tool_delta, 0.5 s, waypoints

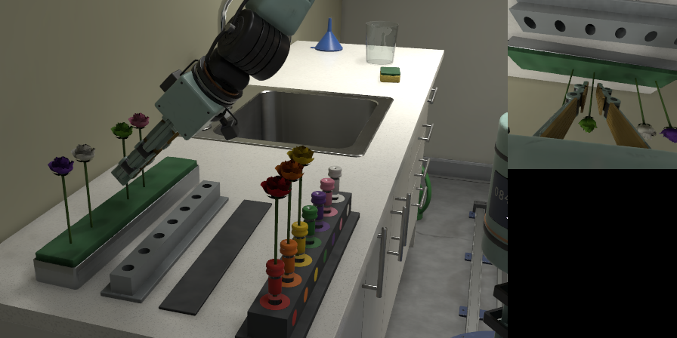R -224 446 1104, -66 71 25, -35 0 -94, 22. Base. Camera 562, 0 38 93, 100 0 0

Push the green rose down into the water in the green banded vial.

R499500499499500500478 B500500500
